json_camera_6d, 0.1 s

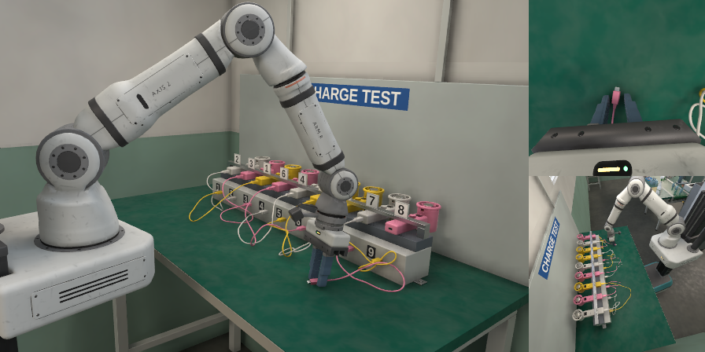R 121 231 1011, -18 97 16, -42 -22 88, 26. Base. Camera 472, 2 -97 -23
{"arm": {"position": [0.121, 0.231, 1.011], "rotation": [-0.889, -0.089, -0.450, -0.423, -0.220, 0.879], "gripper": 0.026}, "base": [0.000, 0.000, 0.000]}

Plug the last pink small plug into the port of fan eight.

{"arm": {"position": [0.121, 0.232, 1.012], "rotation": [-0.889, -0.089, -0.449, -0.423, -0.220, 0.879], "gripper": 0.000}, "base": [0.000, 0.000, 0.000]}
